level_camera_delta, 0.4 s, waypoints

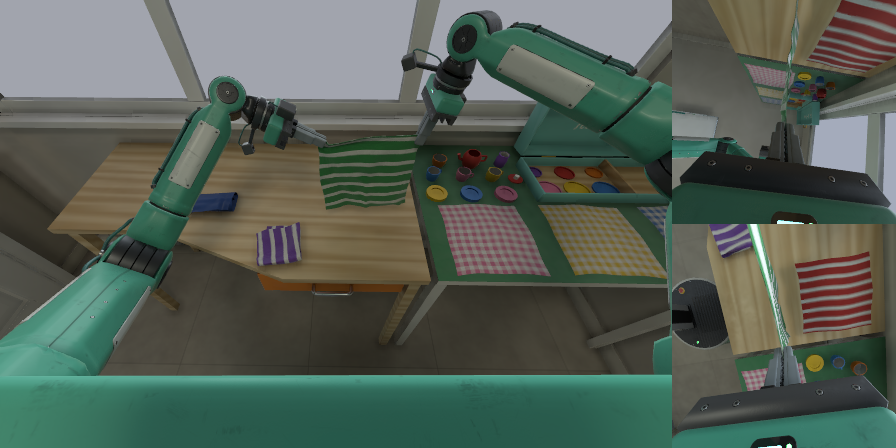R 197 373 543, -20 98 1, 1 -1 100, 2. L -38 377 539, 88 47 0, 1 -1 100, 2. Base. Head 0 52. Camera 1395, 0 79 61, 100 0 0

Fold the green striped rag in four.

R501507499500500500502 L499505500500500500499 B500500500 E499500
